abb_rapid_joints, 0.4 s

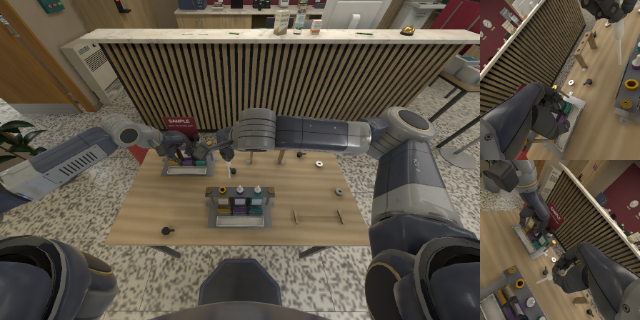R joints 19 90 -81 112 56 -81 66, 431 42 325, 6 3 -100, 89 45 6, 1, tips 16 38 124, 24 51 125, 5 58 125, -10 43 56, -22 42 51. L joints 66 83 -92 103 81 -53 2, 498 221 243, 0 0 -100, -82 57 0, 30, tips 16 -24 124, 23 -69 126, 6 -70 125, -10 -41 66, -22 -39 60. Torso joints 645. Base. Head 0 52. Camera 109 2 720, 61 0 -79, 0 -100 0
T_ROB_R: MoveAbsJ [18.8,90.2,-81.0,111.5,56.4,-81.4,66.1], vmax, fine, tool0;
T_ROB_R: g_MoveTo 1.2;
T_ROB_R: Set_thumb [15.6,38.4,123.5];
T_ROB_R: Set_index [23.9,51.3,124.8];
T_ROB_R: Set_middle [5.4,57.8,124.9];
T_ROB_R: Set_ring [-9.9,42.9,55.9];
T_ROB_R: Set_little [-21.8,41.6,51.0];
T_ROB_L: MoveAbsJ [66.4,82.8,-91.6,103.0,80.9,-53.0,2.3], vmax, fine, tool0;
T_ROB_L: g_MoveTo 30.2;
T_ROB_L: Set_thumb [15.7,-24.0,123.9];
T_ROB_L: Set_index [23.3,-69.0,125.5];
T_ROB_L: Set_middle [6.5,-69.6,124.9];
T_ROB_L: Set_ring [-10.2,-40.7,66.3];
T_ROB_L: Set_little [-21.6,-38.6,59.9];
Set_torso [645.4];
Set_base [0.0,0.0,0.0];
Set_head [0.1,52.0];

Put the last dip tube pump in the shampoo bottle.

T_ROB_R: MoveAbsJ [13.9,86.4,-85.5,113.1,50.1,-80.3,70.3], vmax, fine, tool0;
T_ROB_R: g_MoveTo 0.0;
T_ROB_R: Set_thumb [15.5,44.3,121.5];
T_ROB_R: Set_index [22.9,50.3,124.8];
T_ROB_R: Set_middle [5.5,51.8,122.9];
T_ROB_R: Set_ring [-10.0,43.2,55.7];
T_ROB_R: Set_little [-21.4,41.1,51.4];
T_ROB_L: g_MoveTo 30.0;
T_ROB_L: Set_thumb [15.5,-23.9,123.9];
T_ROB_L: Set_index [23.3,-68.9,125.5];
T_ROB_L: Set_middle [6.7,-70.2,125.0];
T_ROB_L: Set_ring [-10.2,-40.7,66.4];
T_ROB_L: Set_little [-21.1,-39.1,59.5];
Set_base [-0.1,0.1,0.0];
